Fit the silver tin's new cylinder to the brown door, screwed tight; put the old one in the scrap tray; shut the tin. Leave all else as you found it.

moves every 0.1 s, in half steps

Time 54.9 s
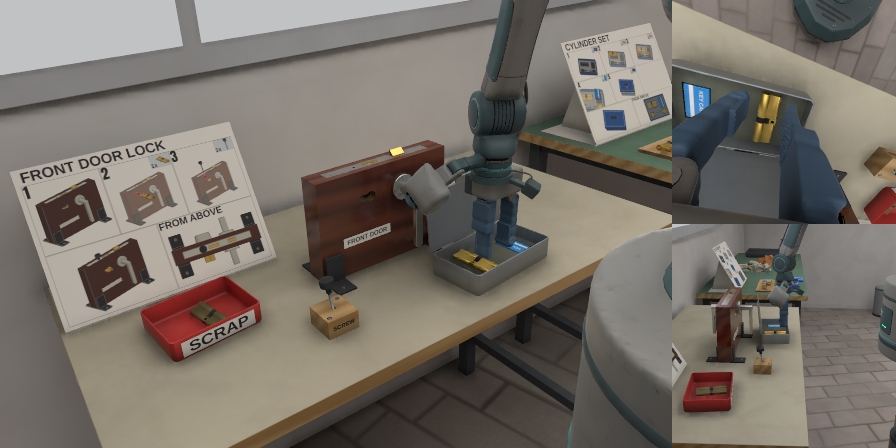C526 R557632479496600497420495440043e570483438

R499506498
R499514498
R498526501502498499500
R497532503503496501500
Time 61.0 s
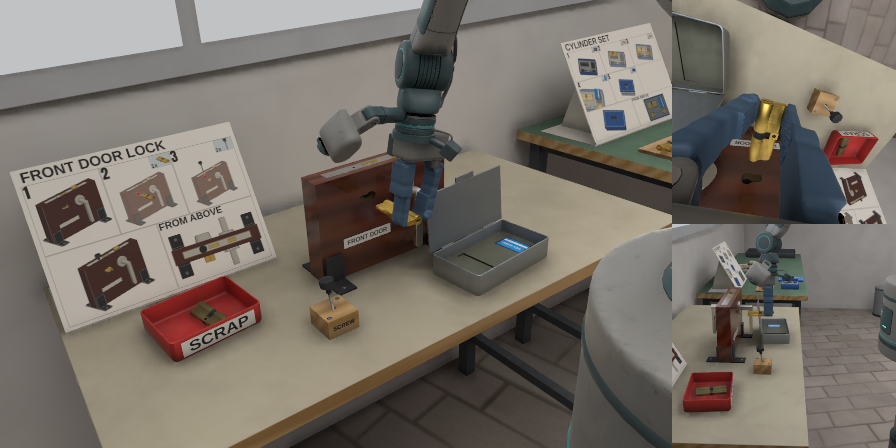C526 R518609472484598489418480447032e554471425

R480494530
R490496517
hold
R498496501
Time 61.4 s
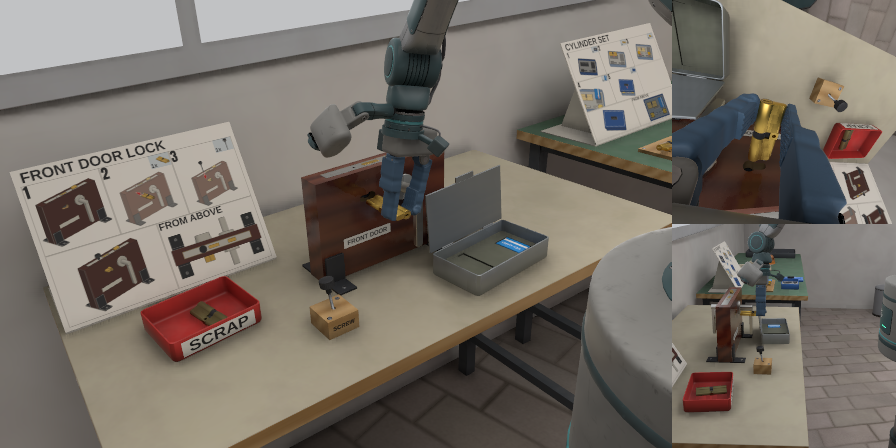C526 R515609476483598489418480447032e553474427

hold
hold
hold
hold
hold
R502496499
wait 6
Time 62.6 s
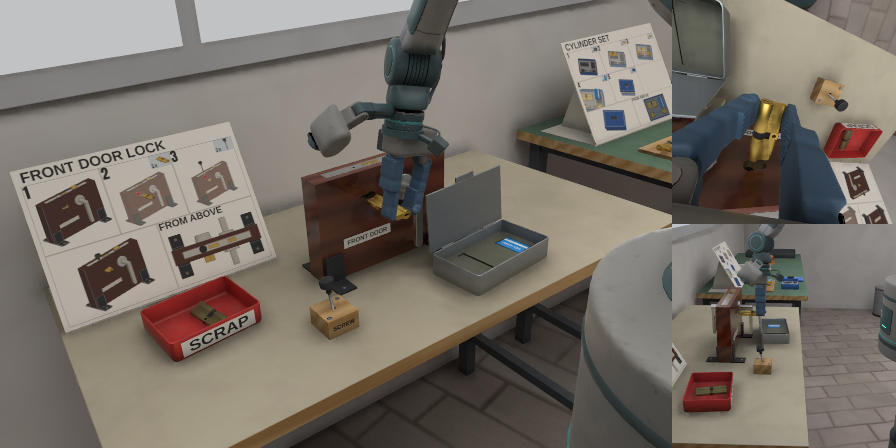C526 R515609476483598490418480447032e553474427

R499496507500500500500
R495496515497500499500
R491496521
R488496522
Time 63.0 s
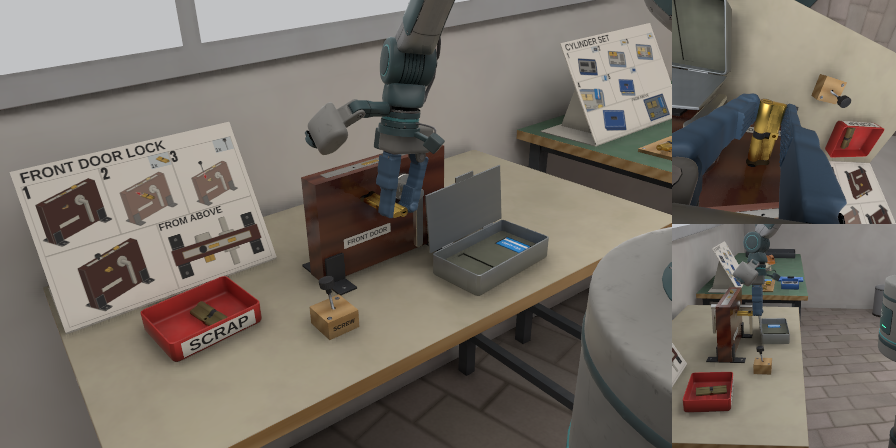C526 R514609480484598488418480447032e553476428

R484496524
R483496522
R481496527
R480496530
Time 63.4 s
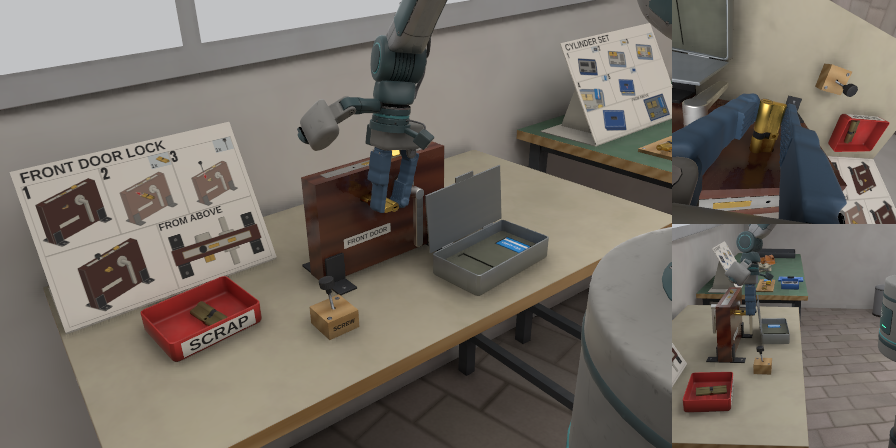C526 R510609485484598488418480447032e551480430

R479498533
R479496533
R481496527
R486496519
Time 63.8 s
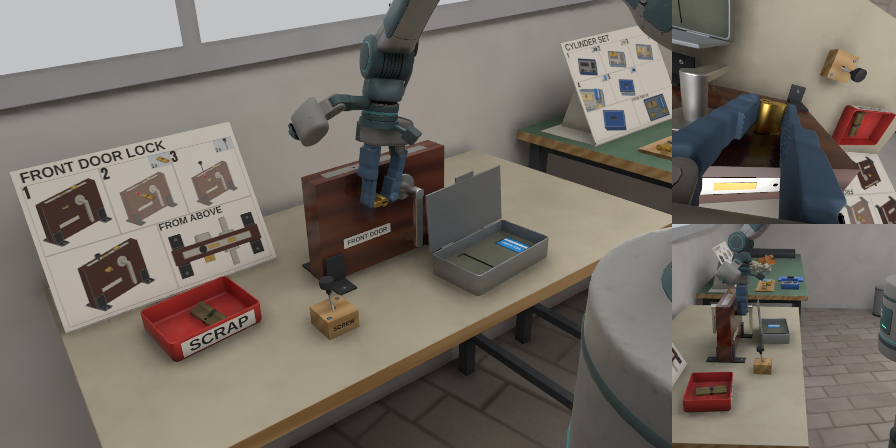C526 R506609492484598488418480447032e549486432

R493496509
R499496503
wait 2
R501498497500500500510
R501498497500500500507
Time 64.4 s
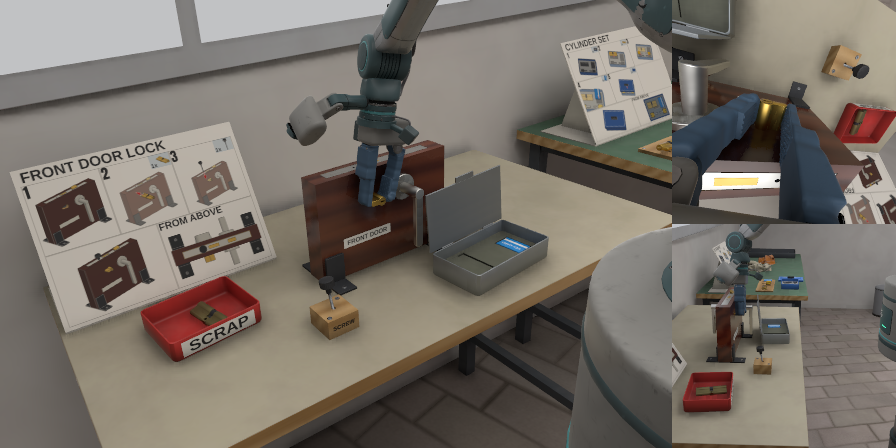C526 R506609492484598488418480447031e549487433

hold
hold
R503496492
R509496481
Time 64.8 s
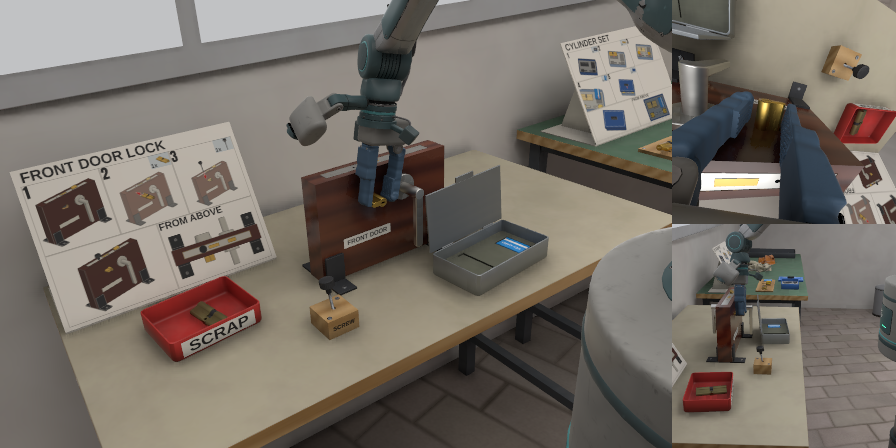C526 R506609492484598488418480447039e549487433

R516496470
R521498461
R522496465
R518496475
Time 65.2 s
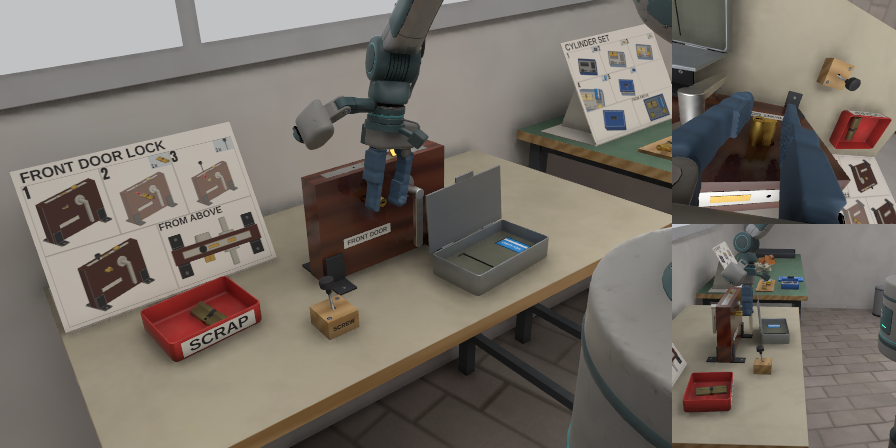C526 R509609486483598488418480447039e550482430

R515500489500500500495
R516506502
R516508508
R516506513
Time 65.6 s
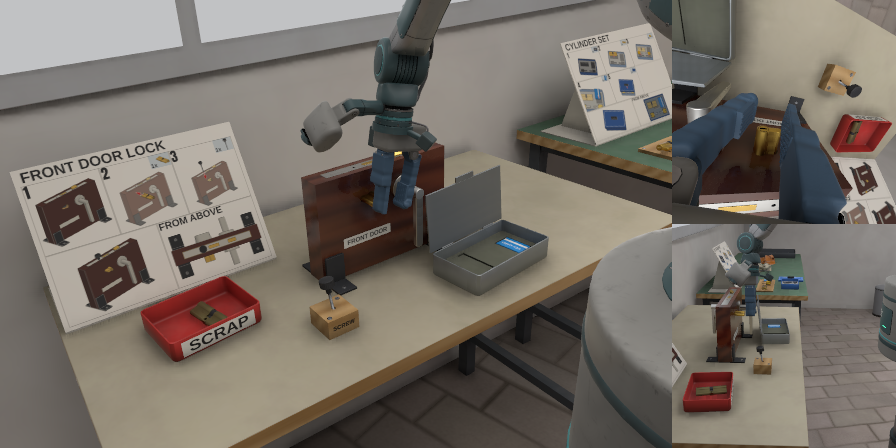C526 R512611486483598488418480447034e552481431

R508500514
R498496516
R490496517
R489496515
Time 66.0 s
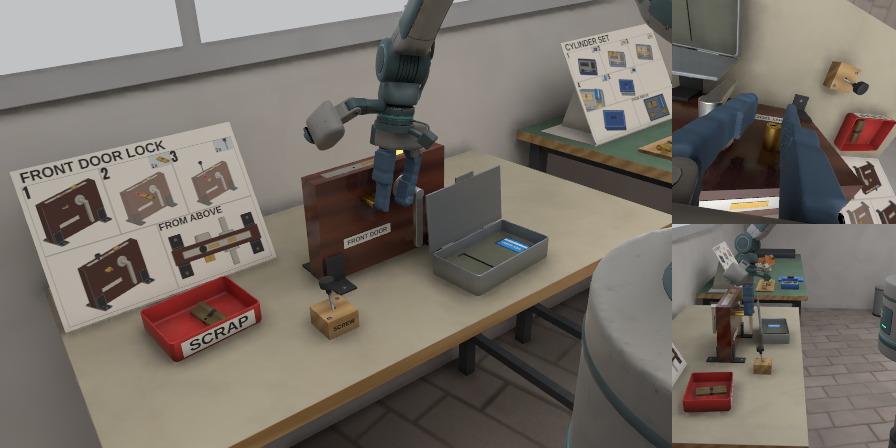C526 R513611489483598488418480447034e552484433

R487496516
R488496518500502500500
R489498515
R486498523
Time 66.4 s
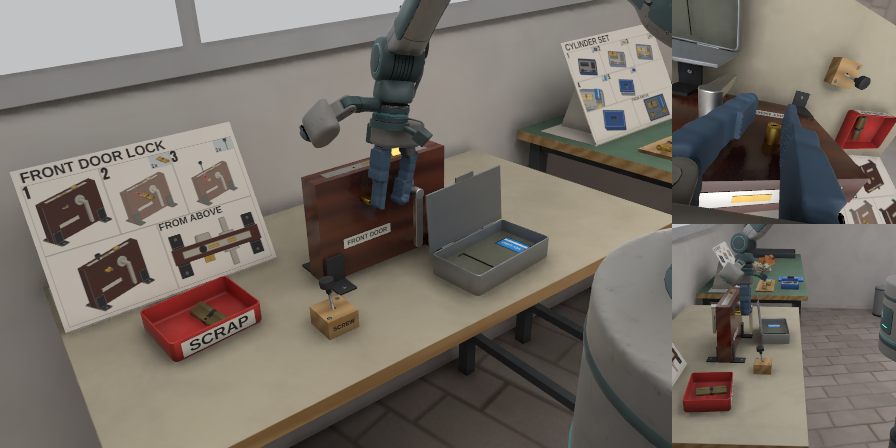C526 R511610491484598486417479447034e551487434

R483498527
hold
hold
hold
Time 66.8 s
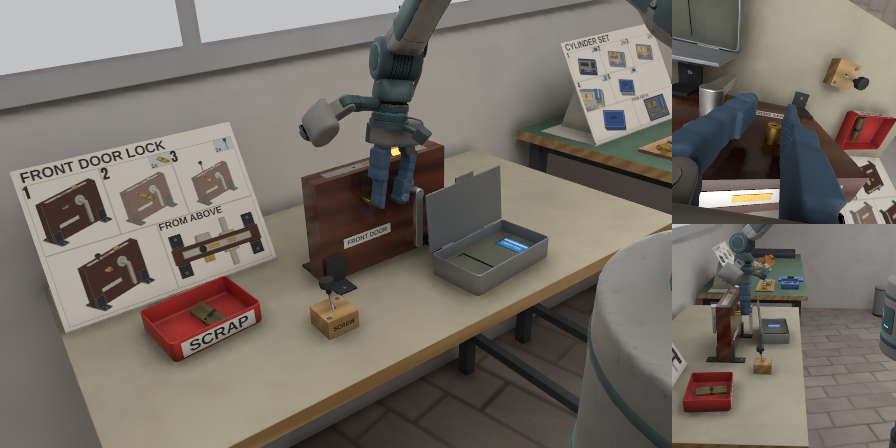C526 R511610491485598485418479447034e551489434

R477500533
R473500539
hold
hold
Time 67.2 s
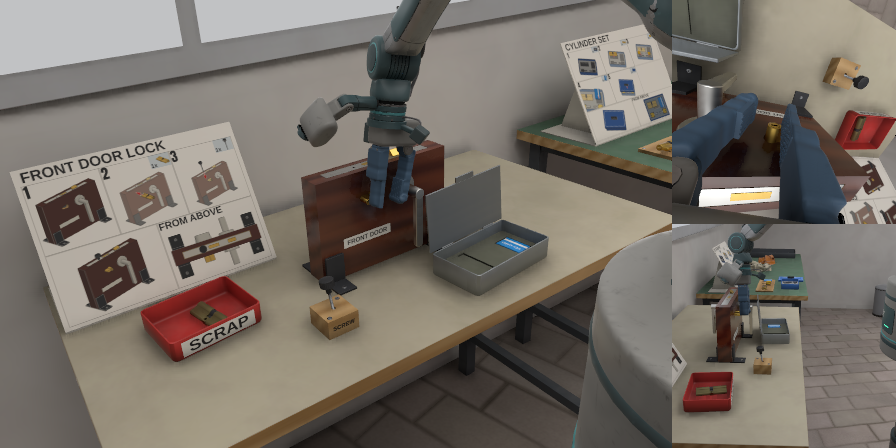C526 R511610491485598484418479447034e550490435

R478500537
hold
hold
R483500527
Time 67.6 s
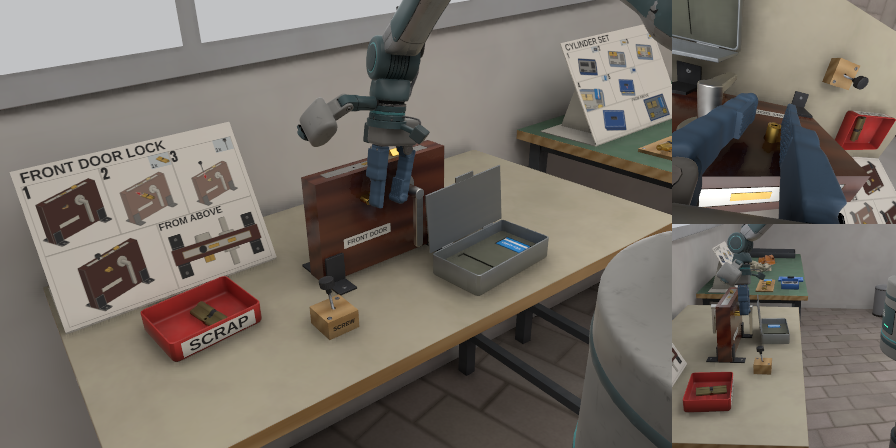C526 R511610492485598484418479447034e550491435

R491498515
R501496497
R512494476508500503503
R520488444507486501503
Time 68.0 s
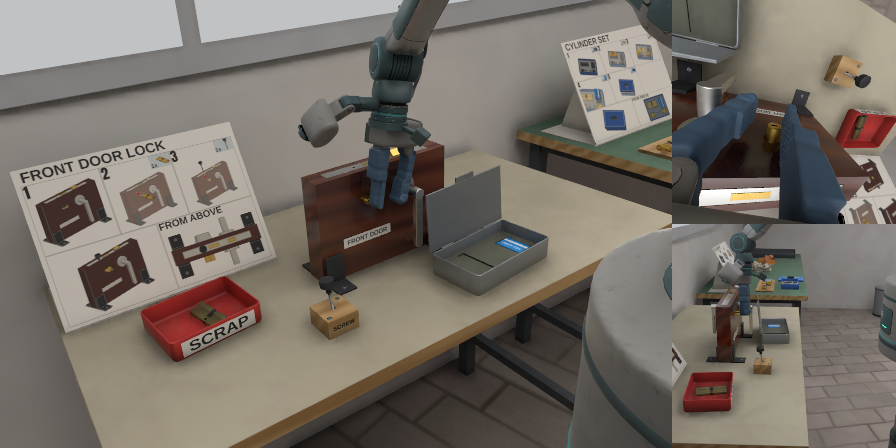C526 R511610491484598487418479447034e551485433

R525480414509466501506
R512470398513438501500
R493468395518414501507
R477470397519400499500
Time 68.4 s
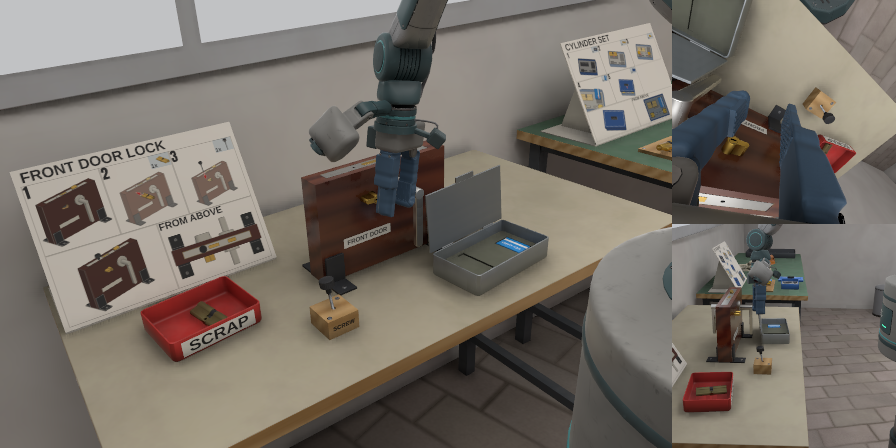C526 R513606473487599491445485418044e551471423

R469478398518396497504
R452496409516396496500
R436516424513398495504
R423538445510398492500
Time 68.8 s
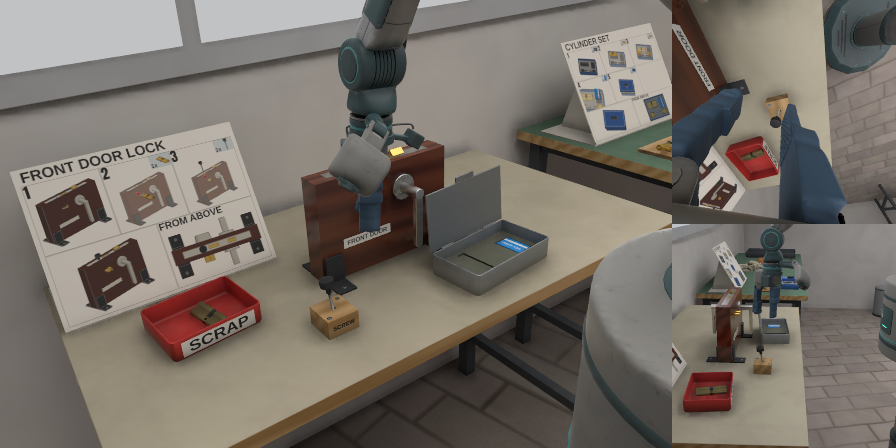C526 R504605455495600497513498401052e542465412

R425550460508406492500
R444552475504434494500
R471546486501468497500
R491530495500490500500
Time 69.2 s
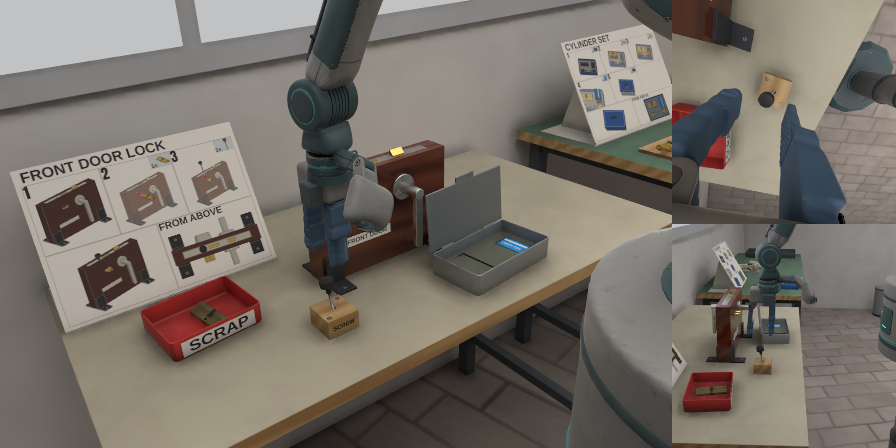C526 R492614449500600500557500418052e530474410

R499516498
R502504499
hold
hold
R502498499
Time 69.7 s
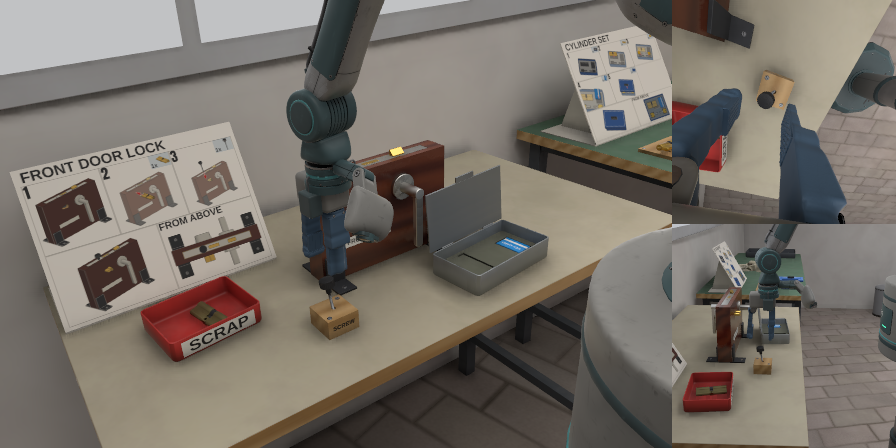C526 R491618449500600500559500419052e529475411

hold
hold
R501504502498500496497
R498512505494500492492
R493526509489500485500
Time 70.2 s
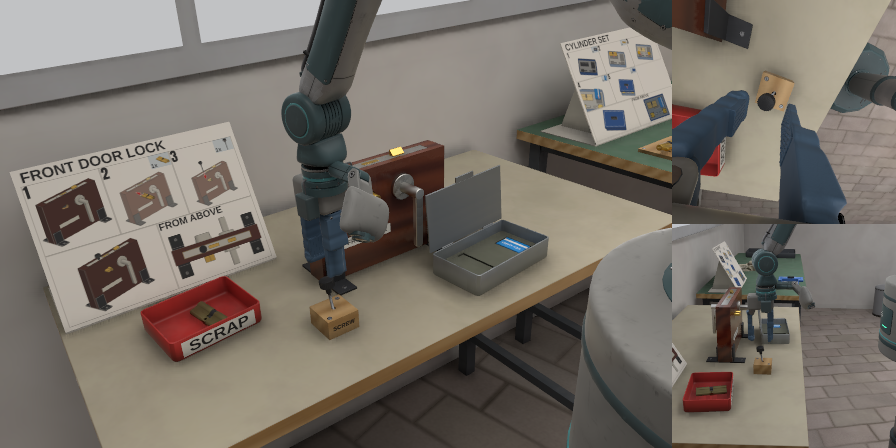C526 R490620450504600497559495419044e528478411

R492534512489500483495
R495540509493500488500
R501538502498500494493
R504530498
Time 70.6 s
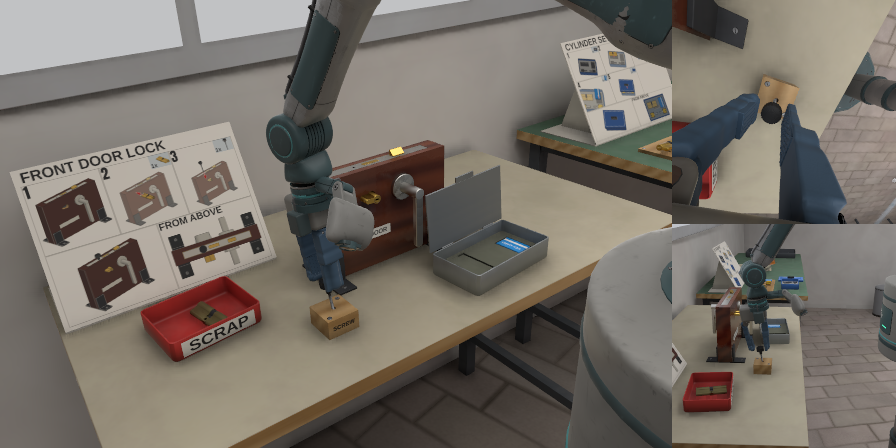C526 R489627451512599492558487420032e523488415

R503518501
R501508502
hold
hold
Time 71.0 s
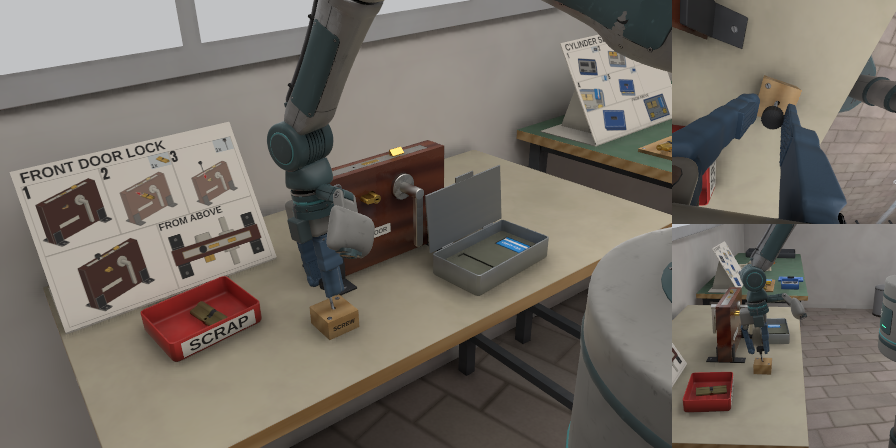C526 R489630451512599492558487420032e523491416

R502496499501500502468
hold
hold
hold
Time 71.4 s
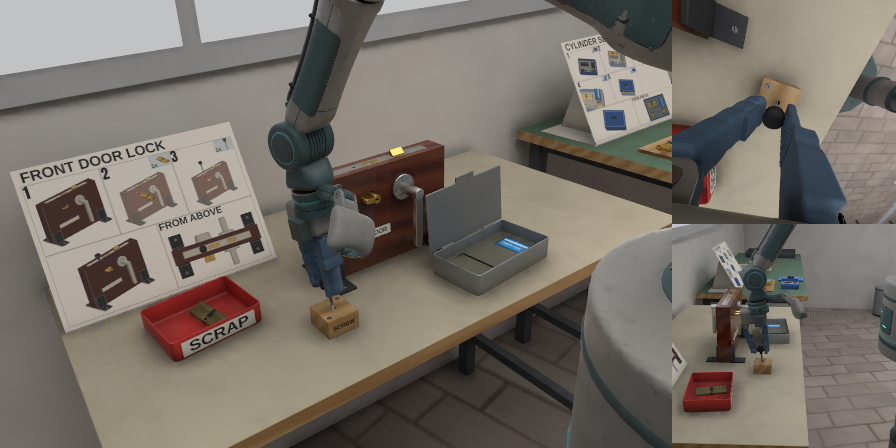C526 R489630451511599492558487420023e523491416

R502498499
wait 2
R500484500
R499470503
R497448503
R497432508
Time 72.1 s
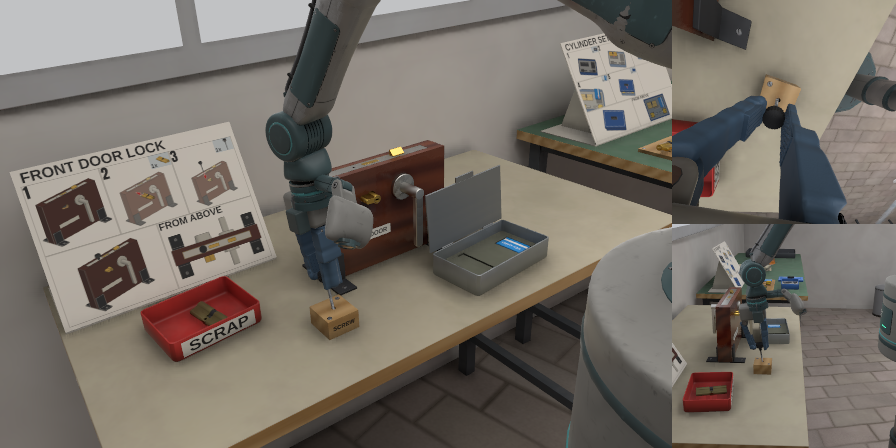C526 R488625452511599492558487420023e524487415

R499416518499490503500
R504408531497476503500
R511404547498460505500
R516404560499448507500
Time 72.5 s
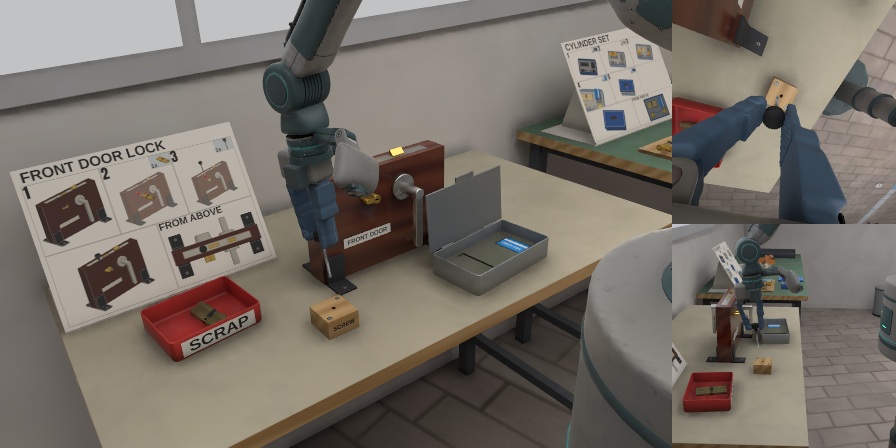C526 R489608458510599493570488430023e529477413

R519406568499442509500
R520406570499442509500
R521408571499442509500
R522412575500442506500
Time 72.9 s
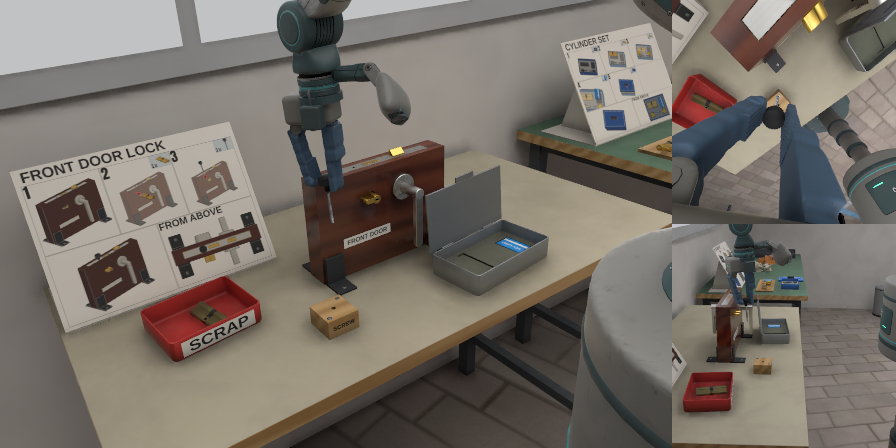C526 R492591470506600495591493459023e538470414

R525420583502442506500
R525428587503440507500
R527436593503440507500
R527446593503444507500
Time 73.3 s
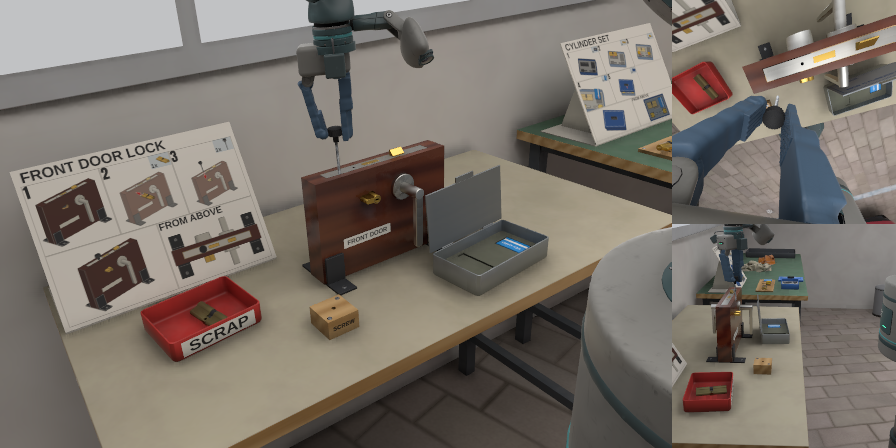C526 R498574489502600498600498505023e544470418

R522474575502458506500
R515502552503474503500
R508516525503488501500
R503514507
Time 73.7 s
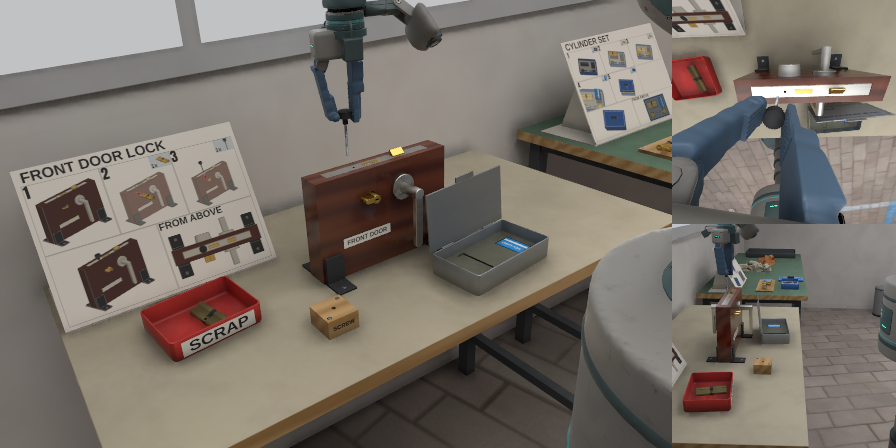C526 R501573501500600499597500526023e546476424

R502506499
hold
R501498497
hold
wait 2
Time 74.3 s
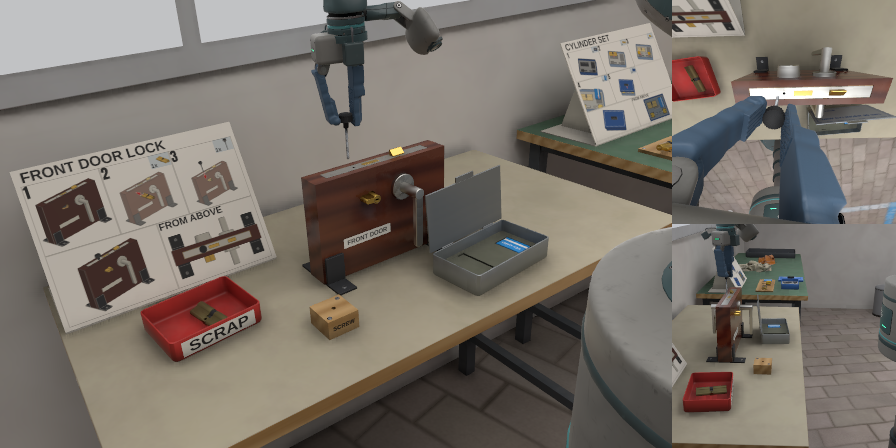C526 R501574502500600500597500526023e546476425

R507502501
R511508506499500498500
R514514507
R509516505
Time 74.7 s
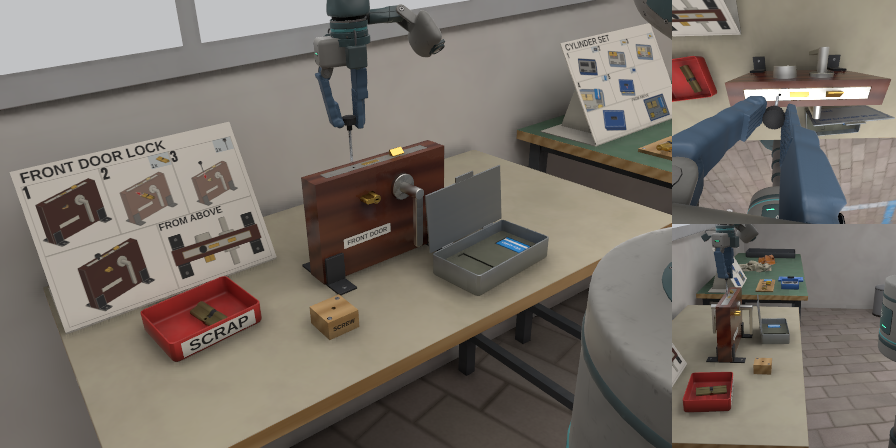C526 R503576503501600499597500526023e546478426

R507516501
R504514498
R501514497
R500514496
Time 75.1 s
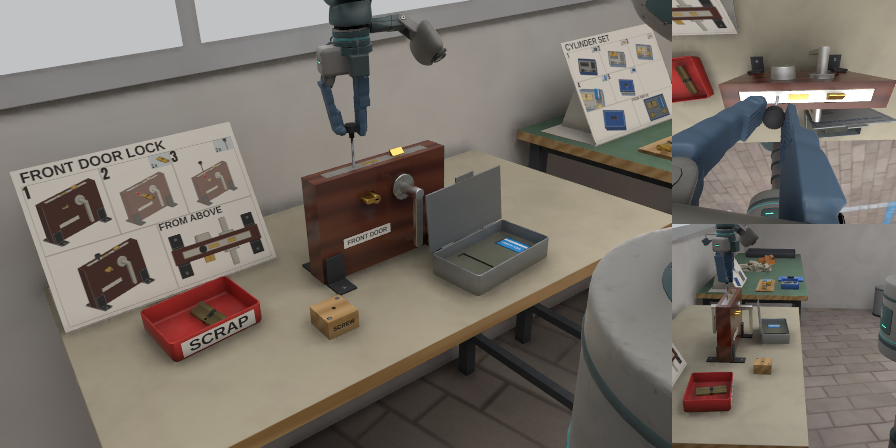C526 R503579503501600499597500526023e546479427

hold
hold
hold
hold
R501506497
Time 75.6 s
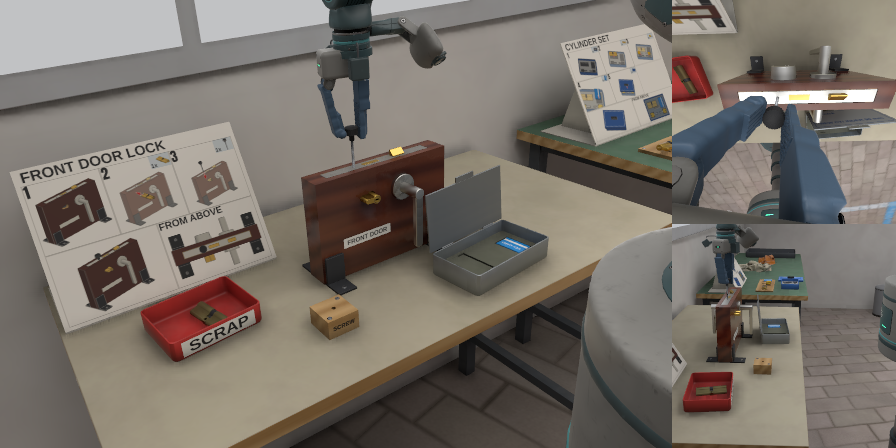C526 R503581503501600499597500526023e546480427

R501518497
R501532497
R501540497
R501540497
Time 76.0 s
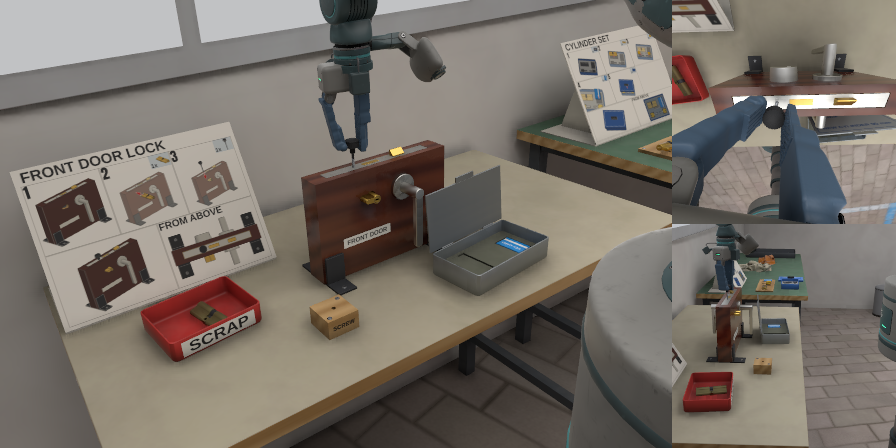C526 R503588503501600499597500526023e545482428

R501534497500500500500
R501526497
R501518497500508500500
R501510493500548500500
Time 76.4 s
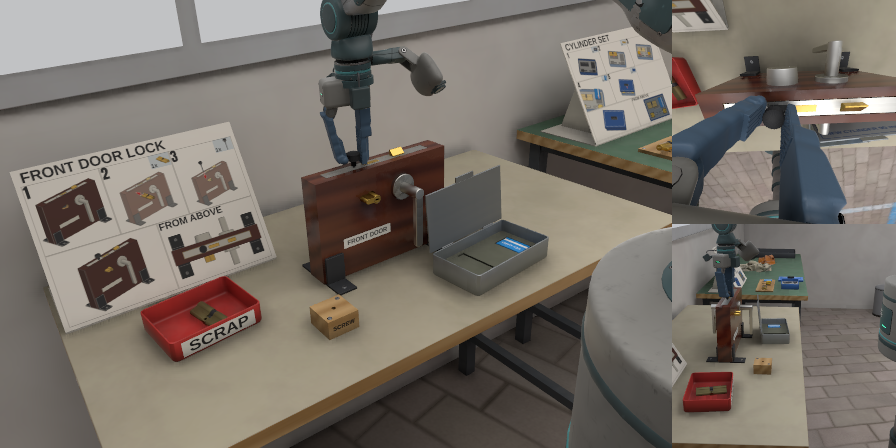C526 R503593503501600499598499522023e544486430

R499502487501594502500
R498500484500622500500
R496500484500628500500
R492500486500628500500
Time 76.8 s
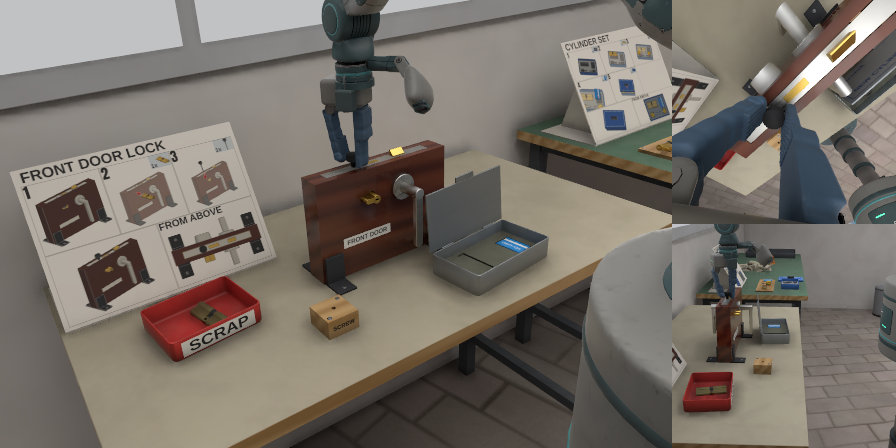C526 R503593501500600499582500442023e545484429

R490500487501628502500
R489500489501628502500
R486500493501626502500
R486500497501626502500
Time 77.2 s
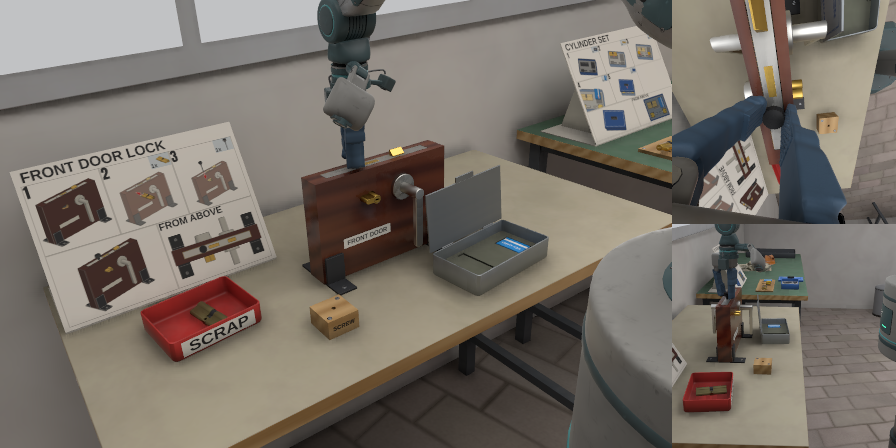C526 R501593500500600500517500401023e544483428

R487500499502628504500
R488500503502628504500
R489500505503628501500
R490500508503626501500
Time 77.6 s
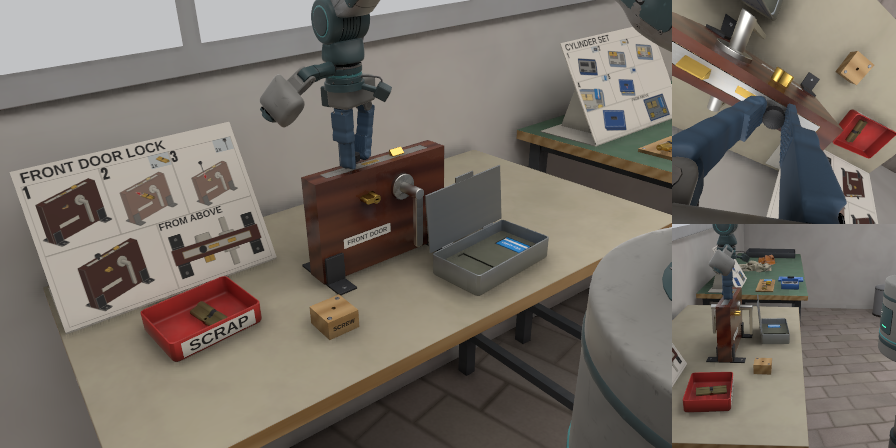C526 R499594500500600501425501433023e542484428

R493500509503626501500
R496500510503628501500
R498500512503628501500
R503500512504628500500
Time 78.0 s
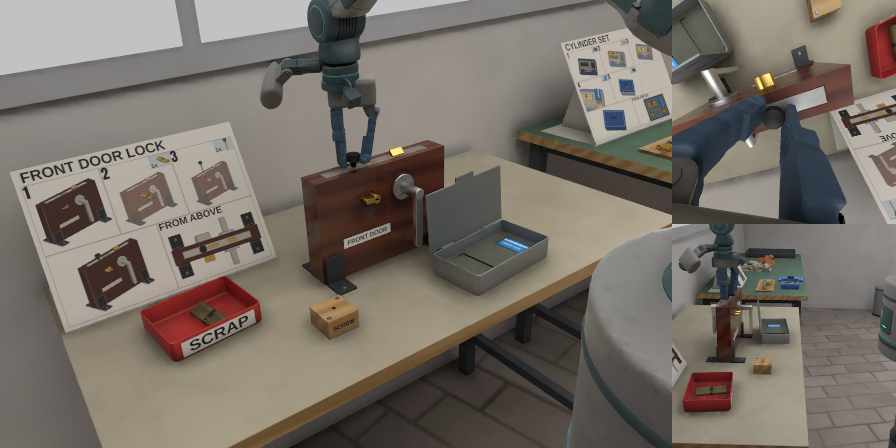C526 R498594503500600501401500516023e542487429

R505500511504628500500
R508502510503628501500
R509502507502626499500
R512502504502626499500
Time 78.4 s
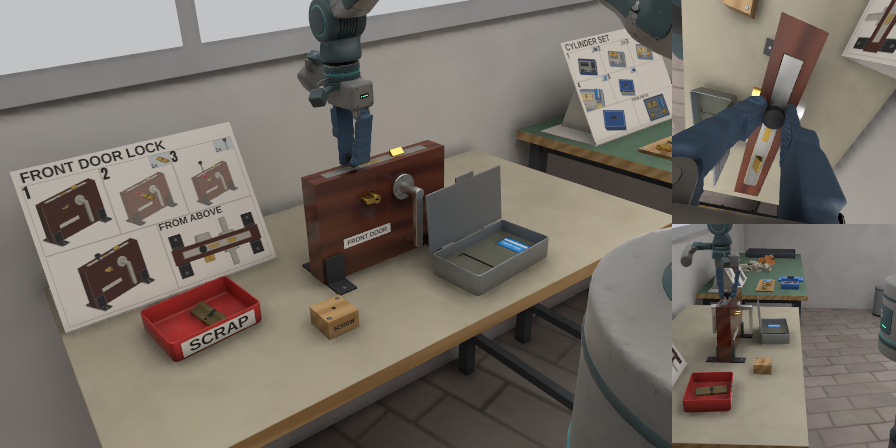C526 R499594505502600501451500587023e542489430

R514502503502628499500
R514502498502628499500
R516502496502628499500
R514502492502628499500
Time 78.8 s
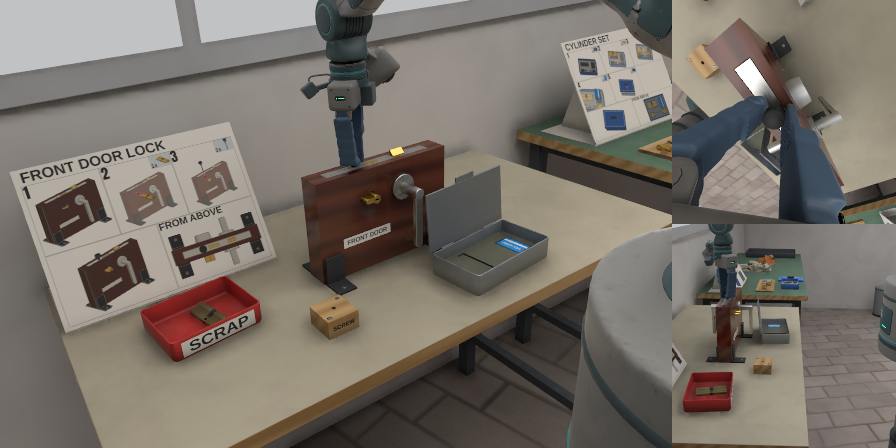C526 R501594505501600499537500593023e543489431

R511502491501620497500
R508502492501578497500
R504502494501532497500
hold
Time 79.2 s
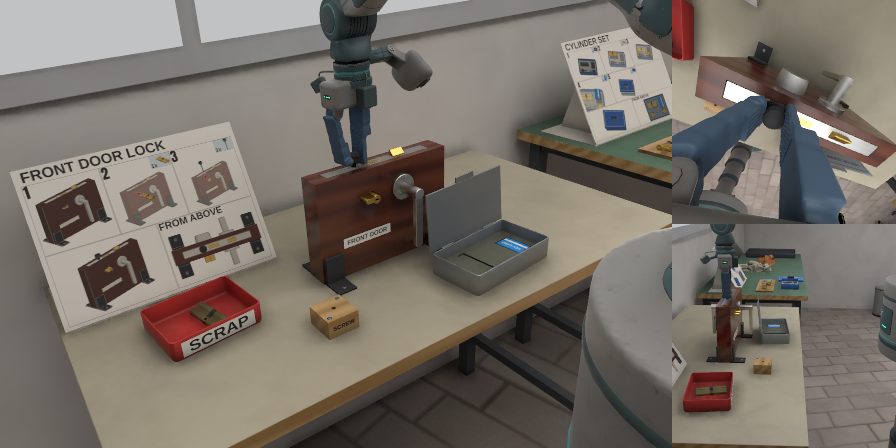C526 R503594505501600499575500566023e544488430

hold
R500502496501498497510
R500502496501498497508
hold
hold
